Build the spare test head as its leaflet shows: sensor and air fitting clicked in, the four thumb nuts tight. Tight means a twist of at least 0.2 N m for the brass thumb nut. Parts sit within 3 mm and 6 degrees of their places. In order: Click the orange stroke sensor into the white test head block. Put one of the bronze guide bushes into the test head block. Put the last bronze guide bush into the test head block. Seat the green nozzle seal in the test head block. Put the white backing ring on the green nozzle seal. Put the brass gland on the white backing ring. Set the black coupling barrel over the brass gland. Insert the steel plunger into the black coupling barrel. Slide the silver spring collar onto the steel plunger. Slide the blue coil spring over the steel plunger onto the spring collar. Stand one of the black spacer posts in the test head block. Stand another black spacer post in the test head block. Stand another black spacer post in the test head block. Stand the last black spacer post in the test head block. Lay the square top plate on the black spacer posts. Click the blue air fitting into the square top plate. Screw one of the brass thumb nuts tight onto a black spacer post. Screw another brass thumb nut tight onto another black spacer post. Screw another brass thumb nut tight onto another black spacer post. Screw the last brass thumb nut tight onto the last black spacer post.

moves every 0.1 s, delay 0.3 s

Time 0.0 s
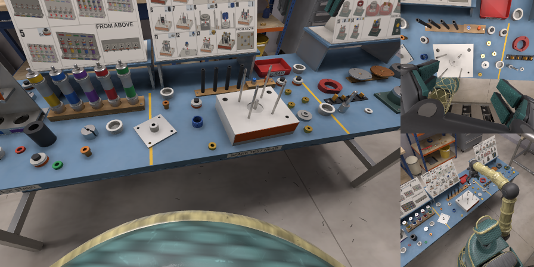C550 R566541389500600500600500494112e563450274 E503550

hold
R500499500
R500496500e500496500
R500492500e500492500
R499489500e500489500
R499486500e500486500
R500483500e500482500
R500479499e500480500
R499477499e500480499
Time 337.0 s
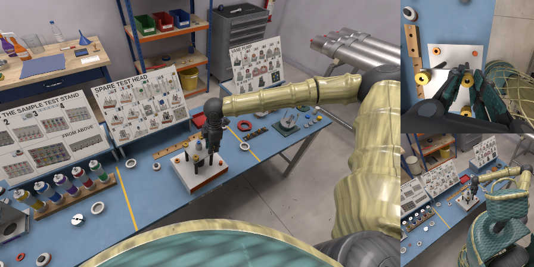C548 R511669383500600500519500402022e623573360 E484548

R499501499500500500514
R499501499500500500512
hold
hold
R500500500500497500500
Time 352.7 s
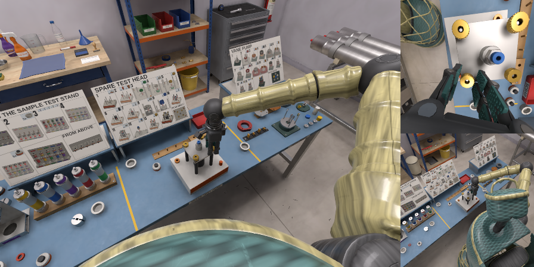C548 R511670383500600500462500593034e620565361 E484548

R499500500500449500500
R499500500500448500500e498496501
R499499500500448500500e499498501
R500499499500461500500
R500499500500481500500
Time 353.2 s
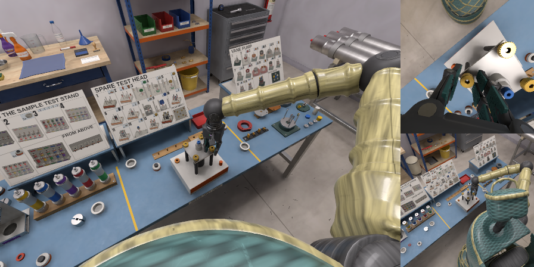C548 R511670383500600500402500520034e619563362 E484548

R500500500
hold
R500500499500501500479
hold
hold
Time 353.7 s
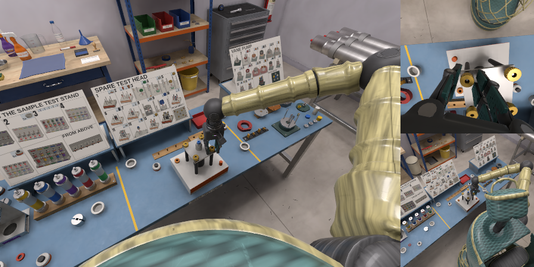C548 R511670383500600500401500484034e619562362 E484548

hold
hold
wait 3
R499500500500521500500e500504500
R499500500500543500500
R499500500500551500500e501505500
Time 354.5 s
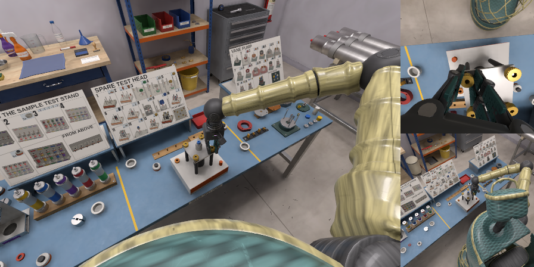C548 R511670383500600500401500485022e619562362 E484548

R500500500500552500500
R500500500500551500500e502505499
R500500500500551500500
R500500500500552500500e502505500
R500500500500552500500e501506500
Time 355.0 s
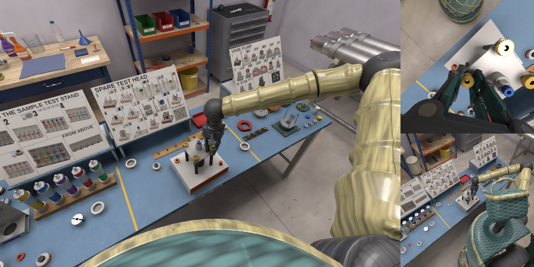C548 R511670383500600500421500561021e620564362 E484548

R500500500500551500500e501506500
R500500500500551500500
R500500499500552500500e501505500
R500500499500552500500
R500500499500552500500e502505499
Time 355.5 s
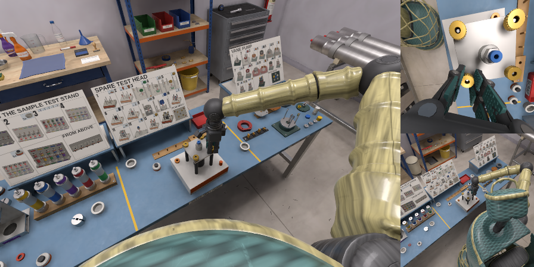C548 R511670383500600500506500600021e620567361 E484548

R500500499500551500500
R500500499500551500500e501506500
R500500499500552500500
R500500499500552500500e501507499
R499500499500551500500
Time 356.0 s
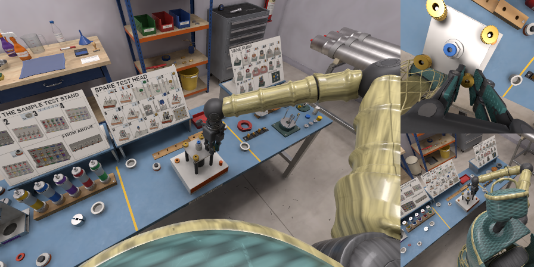C548 R511670383500600500587500550021e621569361 E484548

R499500499500551500500e501505500
R499500499500551500500
R499500499500552500500e502506499
R499500499500551500500
R499500499500551500500e501505500
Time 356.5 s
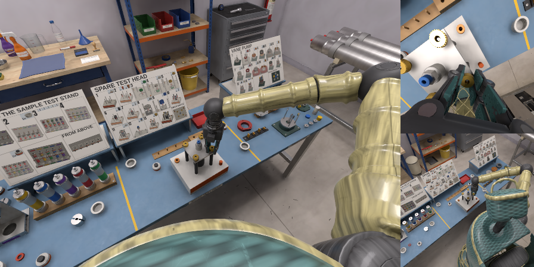C548 R511670383500600500590500455021e622571360 E484548

R499500499500548500500
R499500499500530500500
R499500499500510500500
Re501503500
hold
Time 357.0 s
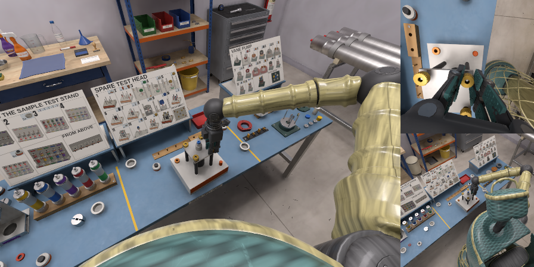C548 R511670383500600500519500402021e623573360 E484548

hold
R499500499500500500514
R499500499500500500512
hold
hold
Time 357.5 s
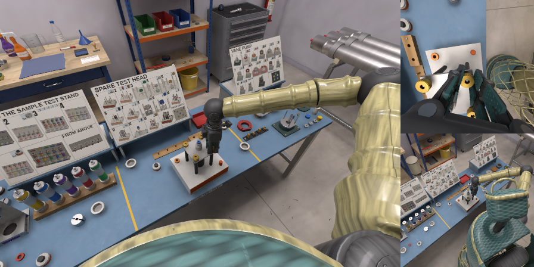C548 R511670383500600500515500401022e623574360 E484548

R500500500500496500500
R500500500500478500500
R499499500500459500500e499497501
R499499500500450500500
R500500500500449500500e499497501
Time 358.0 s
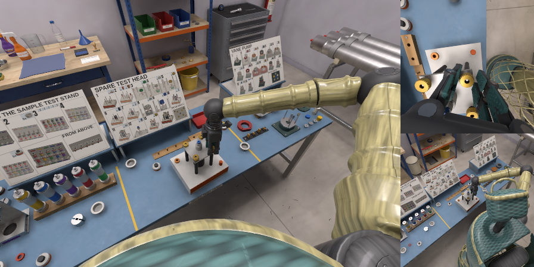C548 R511670383500600500522500402034e623573360 E484548

R500499500500449500500
R500500499500449500500e498496501
R499500500500448500500e498498501
R499500500500448500500
R499499500500449500500e498495502
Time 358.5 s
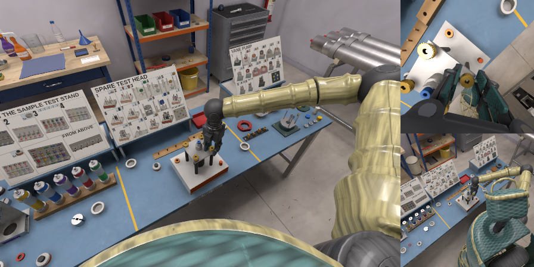C548 R511670383500600500592500460034e622571360 E484548

R500499499500449499500
R500500499500448500500e498496501
R499500500500448500500e500499500
R500499500500449500500
R500499500500449500500e498495501
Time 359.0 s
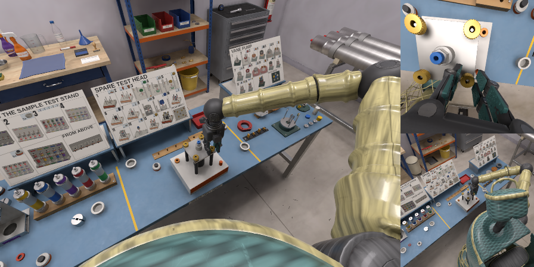C548 R511670383500600500584500554034e621568361 E484548

R499499500500449500500
R499500499500449500500e498497501
R500500499500448500500
R500500500500448500500e499497501
R499499500500449500500
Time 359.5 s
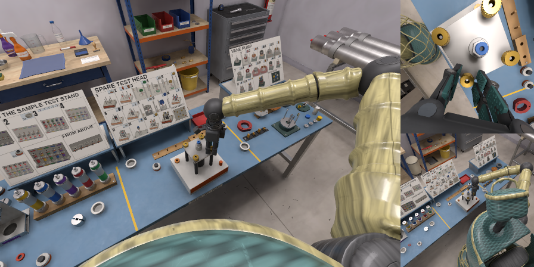C548 R511670383500600500501500600034e620566361 E484548

R499500499500449499500e499498501
R499499500500448500500
R500500499500449500500e499496501
R500499500500449500500
R500500500500452500500e498497501
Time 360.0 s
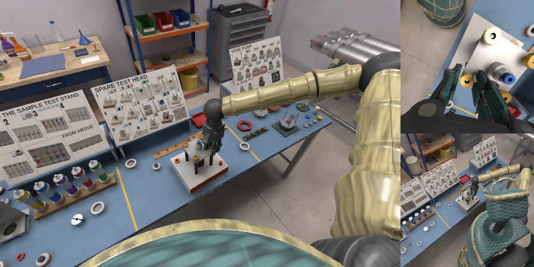C548 R511670383500600500417500556034e619564362 E484548

R499499500500471500500
R500500499500490500500
hold
R500500500500500500479
hold
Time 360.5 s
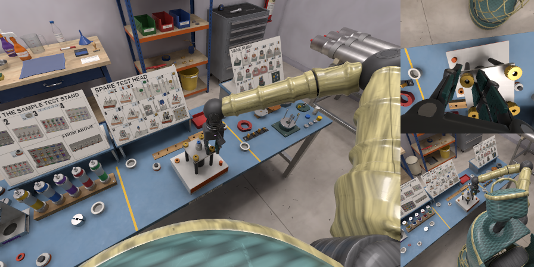C548 R511670383500600500401500485034e619562362 E484548

hold
hold
hold
hold
R499500499500522500500e500503500
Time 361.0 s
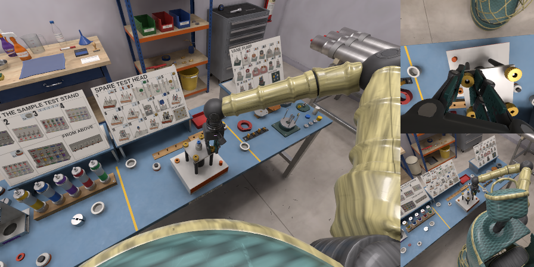C548 R511670383500600500401500484022e619562362 E484548

R499500499500544500500
R499500499500551500500e501504500
R499500499500552500500e502507499
R499500499500552500500
R499500499500551500500e501504500
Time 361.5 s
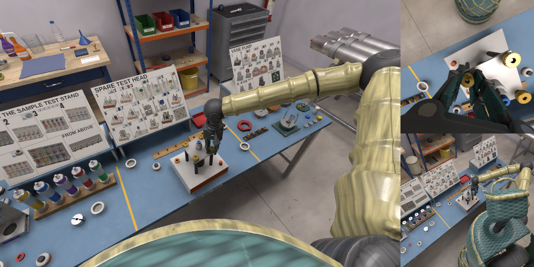C548 R511670383500600500407500536021e619563362 E484548

R499500499500551500500e502506500
R499500499500552500500
R499500499500551500500e501505500
R499500499500551500500
R499500499500552500500e502507499
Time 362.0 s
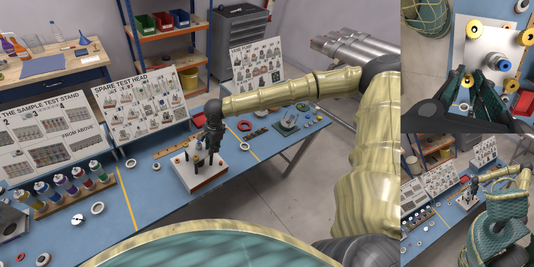C548 R511670383500600500478500598021e620566361 E484548

R499500499500552500500
R499500499500551500500e502505500
R499500499500551500500
R499500499500552500500e502505499
R499500499501552500500
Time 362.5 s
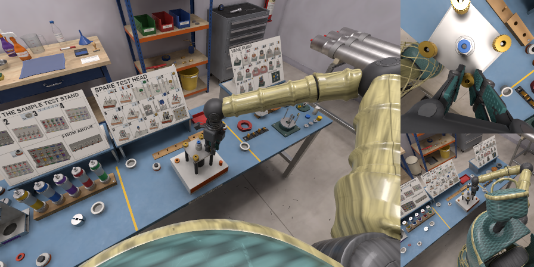C548 R511670383500600500569500573021e621568361 E484548

R499500499501552500500e502506499
R499500500500551500500
R499500500500551500500e501506500
R499500500500552500500
R499500499500552500500e502506499
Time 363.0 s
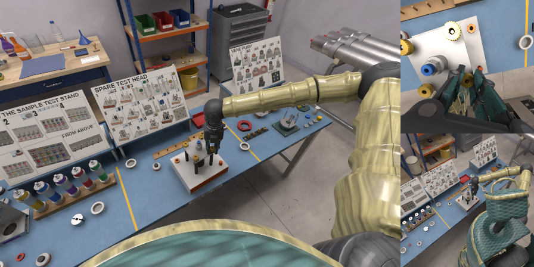C548 R511670383500600500599500483021e622570360 E484548

R499500499500552500500
R500500499500551500500e502506499
R500500499500548500500
R500500499500530500500
hold
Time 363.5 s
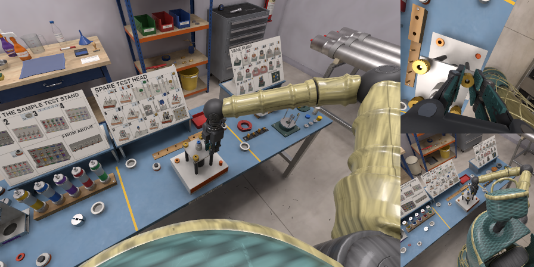C548 R511670383500600500540500409021e622573360 E484548

hold
R499500499500500500500
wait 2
R500500499500500500515
R500500499500500500513
hold
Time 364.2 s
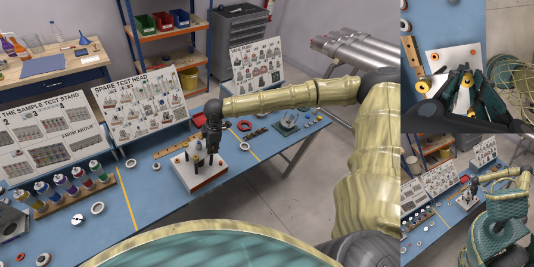C548 R511670383500600500515500401021e622573360 E484548

hold
R499500500501496500500e501502500
R499500500500478500500e500501500
R500499500500459500500
R500499500500450500500e499495501
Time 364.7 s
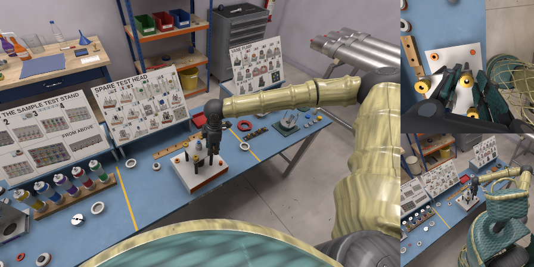C548 R511670383500600500517500401034e623574360 E484548

R499500499500448500500
R499500500500449499500e499498501
R499499500500449499500
R499499500500449500500
R499499500500449500500e499495501
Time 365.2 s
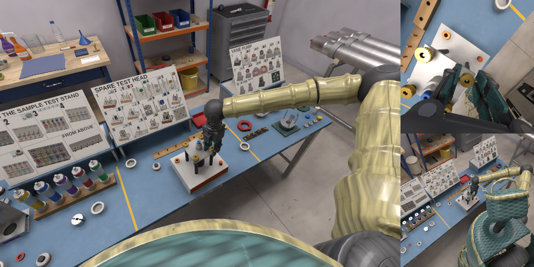C548 R511669383500600500587500451034e622571360 E484548

R500500499500448499500
R500500500500449500500e499496501
R500500500499449500500
R500500500500448500500e499497501
R500499500500449500500
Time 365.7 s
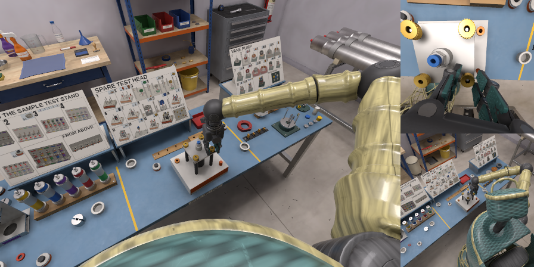C548 R511670383500600500589500545034e621569361 E484548

R500499499500449499500e499497501
R499499500500448500500
R499501499500449500500e498497501
R500500500500449500500
R500500499500449499500e498498501
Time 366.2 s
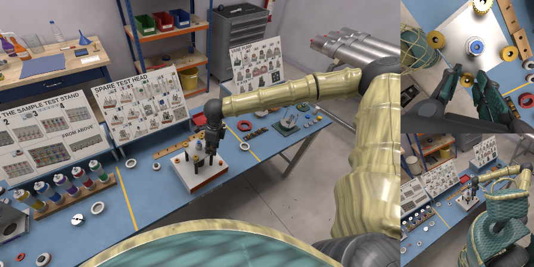C548 R511670383500600500511500599034e620567361 E484548

R499499500500449500500
R499499499500448500500e498496501
R499499500500448500500
R500500499500449500500e498497501
R500499500500449500500e499498500
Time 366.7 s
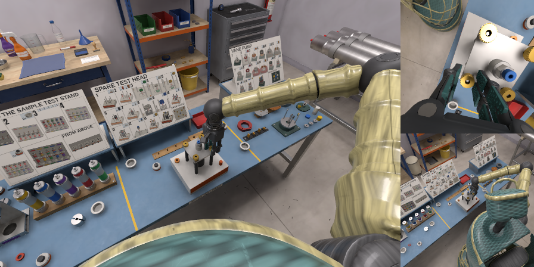C548 R511670383500600500424500565034e619564362 E484548

R500499500500452499500
R499500500500470500500e498498501
hold
R500500500500499500500
R501499500500500500478
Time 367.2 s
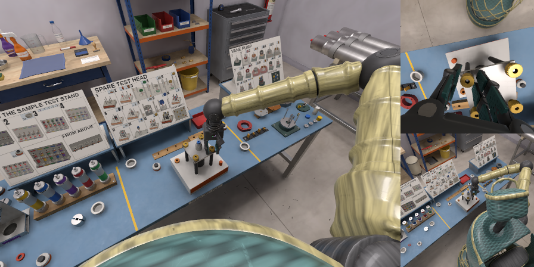C548 R511670383500600500401500486034e618562362 E484548

hold
hold
hold
hold
hold
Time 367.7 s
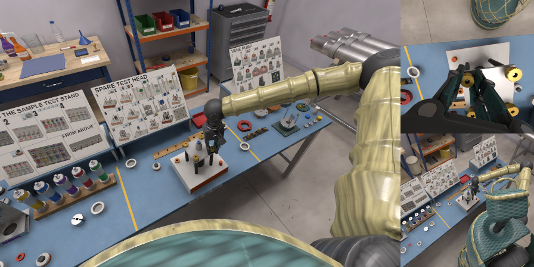C548 R511670383500600500401500485022e619562362 E484548

R499500499500522499500e501503500
R499500499500543500500
R499500499500550500500e501503500
R499500499500550500500
R499500499500550500500e501505500
R499500499500551500500
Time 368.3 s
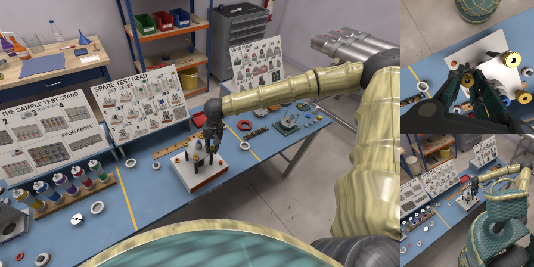C548 R511670383500600500406500535021e619563362 E484548

R499500499500551500500e502507499
R499500499500550500500
R499500499500550500500e501505500
R499500499500551500500
R499500499500551500500e502505499
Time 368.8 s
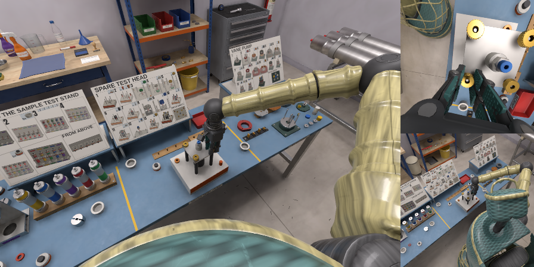C548 R511669383500600500476500597021e620565361 E484548

R499500499500550500500
R499500499500550500500e502506500
R499500499500550500500
R499500499501551500500e502505499
R499500499501551500500
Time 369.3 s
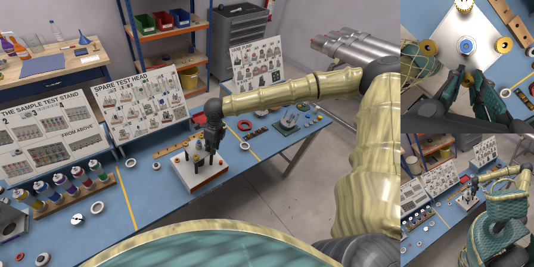C548 R511670383500600500565500576021e621568361 E484548

R499500499500551500500e502506500
R499500499500550500500
R499500499500547500500e501505500
R499500499500536500500
R499500499500524500500
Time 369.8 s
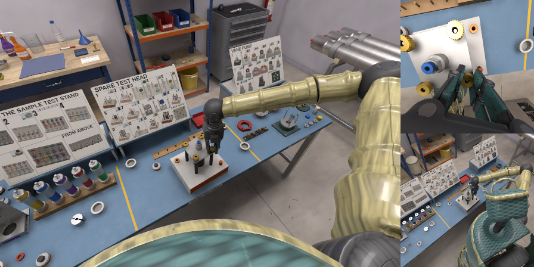C548 R511670383500600500599500490021e621570361 E484548

R499500499500515500500
R499500499500510500500e502505499
R499500499500506500500
hold
hold
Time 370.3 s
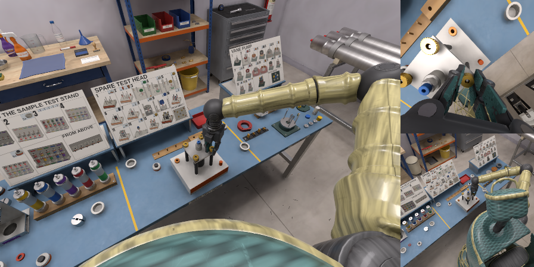C548 R511670383500600500587500451022e622572360 E484548

R499500499500502500514
R499500499500502500512
hold
R500500500
hold
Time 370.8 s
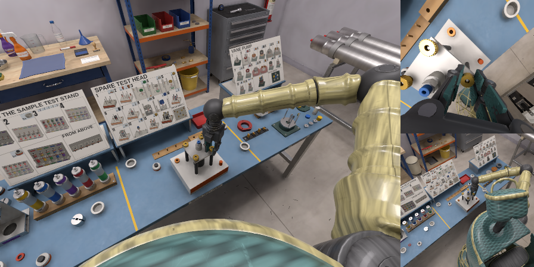C548 R511670383500600500586500449036e622572360 E484548

hold
R499498500
R499488500
R500478500
R500471500
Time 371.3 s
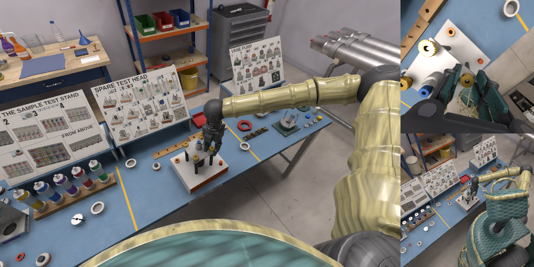C548 R511670383500600500586500448034e622572360 E484548

R501467500500500500536e507487495
R504465501e511488492
R508463502e512487491
R513461504e515485488
R516460505e517486486
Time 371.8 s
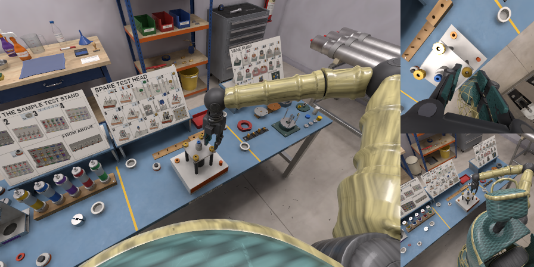C548 R512654383500600501586500448052e626565358 E484548

R514466504
R511475503
R506484502
R503491501
R501496501
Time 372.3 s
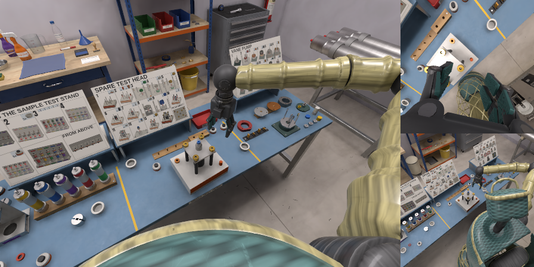C548 R519636386500600501586501449070e633559351 E484548

R501497501
R500498500
hold
hold
hold
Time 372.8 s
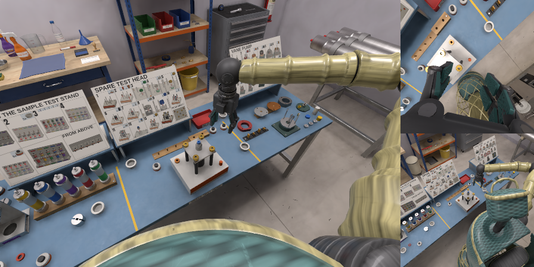C548 R521633386500600500586500449070e634558350 E484548

hold
hold
hold
hold
hold
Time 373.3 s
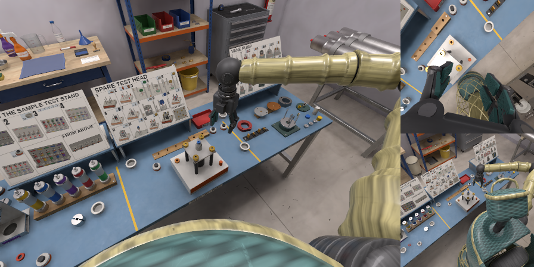C548 R521633386500600500586500448070e634557350 E484548

hold
hold
hold
hold
hold
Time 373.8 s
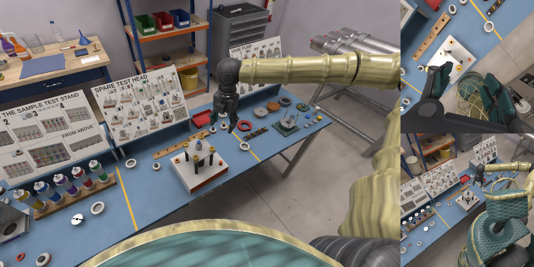C548 R521633386500600500586500448070e634557350 E484548

done
